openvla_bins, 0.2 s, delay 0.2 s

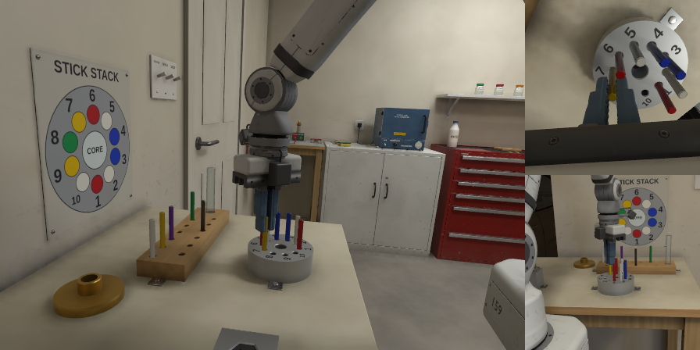R 5 85 560, -5 98 19, 83 -7 56, 8. Camera 283, 5 -98 -20

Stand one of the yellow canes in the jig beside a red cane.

128 128 128 128 128 128 0
